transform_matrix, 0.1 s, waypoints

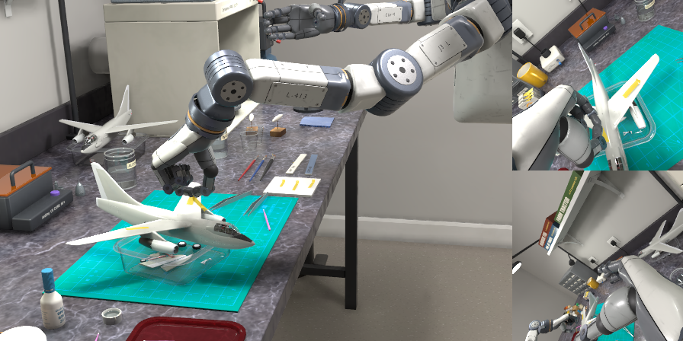R 435 -45 327, 1 100 2, 100 -1 0, 96, tips 15 -12 123, 21 106 124, 4 106 125, -13 107 122, -28 104 102. L 488 513 119, -10 -10 -99, -98 16 8, 0, tips 17 -39 106, 19 -51 108, 7 -45 63, -10 -43 56, -22 -42 51. Camera 130 1482 505, 24 -92 -32, -97 -24 -4
right matrix: -0.001 1.000 0.008 0.435 -0.024 -0.008 1.000 -0.045 1.000 0.000 0.024 0.327; gripper: 0.096; thumb: 0.015 -0.012 0.123; index: 0.021 0.106 0.124; middle: 0.004 0.106 0.125; ring: -0.013 0.107 0.122; little: -0.028 0.104 0.102
left matrix: -0.148 -0.984 -0.100 0.488 -0.982 0.158 -0.099 0.513 0.113 0.083 -0.990 0.119; gripper: 0.000; thumb: 0.017 -0.039 0.106; index: 0.019 -0.051 0.108; middle: 0.007 -0.045 0.063; ring: -0.010 -0.043 0.056; little: -0.022 -0.042 0.051

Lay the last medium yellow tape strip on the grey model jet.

right matrix: -0.001 1.000 0.008 0.435 -0.024 -0.008 1.000 -0.045 1.000 0.001 0.024 0.327
left matrix: -0.154 -0.984 -0.090 0.485 -0.982 0.163 -0.099 0.515 0.112 0.074 -0.991 0.107; thumb: 0.018 -0.042 0.104; index: 0.020 -0.046 0.105; middle: 0.007 -0.045 0.064; little: -0.021 -0.042 0.051
